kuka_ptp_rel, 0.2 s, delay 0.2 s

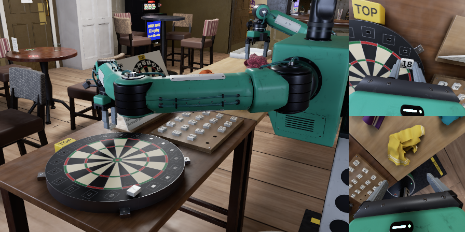R joints 104 91 -78 121 -76 112 -118, 394 -481 260, -1 0 -100, -48 -88 0, 110. L joints 87 38 -90 78 88 -88 40, 707 259 75, -1 0 -100, 1 -100 0, 33. Torso joints 576. Base. Camera -64 1085 545, 47 -80 -37, -86 -52 2

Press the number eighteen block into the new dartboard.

L: PTP_REL {A1 -0.86, A2 -0.23, A3 -0.01, A4 -0.65, A5 -0.48, A6 0.74, A7 -0.38}
L: GRIP(0.0)
